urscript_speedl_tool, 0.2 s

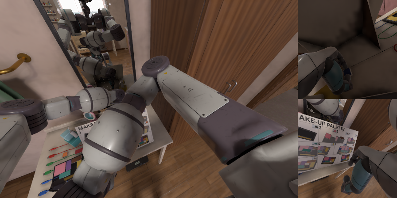R -137 542 107, -1 100 1, 38 0 93, 24, tips 24 27 133, 25 89 135, 9 54 92. L -207 720 449, -7 99 8, -48 -10 87, 12, tips 24 -35 134, 27 -78 136, 9 -55 79. Base. Camera 759, 0 70 71, 100 0 0

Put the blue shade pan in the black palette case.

speedl(in_tool([0.000, 0.000, 0.000, 0.00, 0.00, 0.00]), a=5) # right
rq_move(203) # right
set_thumb([0.000, 0.000, 0.000]) # right
set_index([0.000, 0.000, 0.000]) # right
set_middle([0.000, 0.000, 0.000]) # right
speedl(in_tool([0.123, 0.059, -0.197, -0.04, 0.16, 0.02]), a=5) # left
rq_move(255) # left
set_thumb([0.000, 0.000, 0.000]) # left
set_index([0.000, 0.000, 0.000]) # left
set_middle([0.000, 0.000, 0.000]) # left
set_base([0.000, 0.000, 0.00])
